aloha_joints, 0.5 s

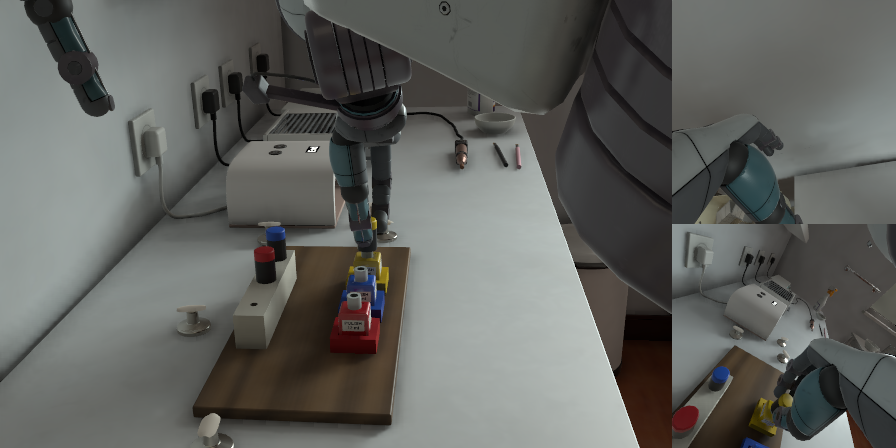R joints 135 46 -119 129 95 -107 -164, 493 -255 93, -2 -4 -100, -42 -91 4, 12, tips 22 42 153, 34 75 154, 8 75 154. L joints 115 24 -66 97 51 -97 62, 819 -22 309, 0 0 -100, -100 0 0, 119, tips 22 14 152, 30 -130 154, 6 -130 154. Torso joints 358. Camera 702 543 408, -20 -91 -35, -97 23 -4
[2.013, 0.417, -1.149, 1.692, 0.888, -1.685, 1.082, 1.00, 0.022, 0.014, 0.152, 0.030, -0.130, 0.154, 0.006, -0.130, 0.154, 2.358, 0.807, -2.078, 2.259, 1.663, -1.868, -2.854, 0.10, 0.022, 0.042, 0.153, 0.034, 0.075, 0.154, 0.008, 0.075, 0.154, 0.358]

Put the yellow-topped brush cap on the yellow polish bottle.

[2.024, 0.415, -1.143, 1.690, 0.893, -1.692, 1.079, 1.00, 0.022, 0.014, 0.152, 0.030, -0.130, 0.154, 0.006, -0.130, 0.154, 2.383, 0.799, -2.104, 2.279, 1.635, -1.858, -2.895, 0.00, 0.023, 0.057, 0.148, 0.032, 0.067, 0.151, 0.008, 0.067, 0.150, 0.352]
